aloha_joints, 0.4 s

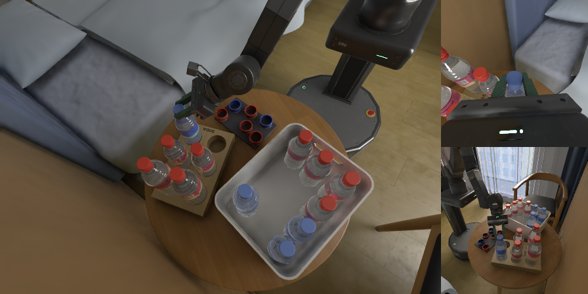R joints 26 61 84 -124 30 -35, 687 -374 902, 47 -70 -54, -83 -56 0, 34. Torso joints 483. Camera 899 -9 1450, -28 -32 -90, -54 83 -12
[0.459, 1.064, 1.459, -2.159, 0.530, -0.612, 0.30, 0.483]

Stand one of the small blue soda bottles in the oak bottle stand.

[0.465, 1.117, 1.446, -2.224, 0.552, -0.543, 0.28, 0.483]
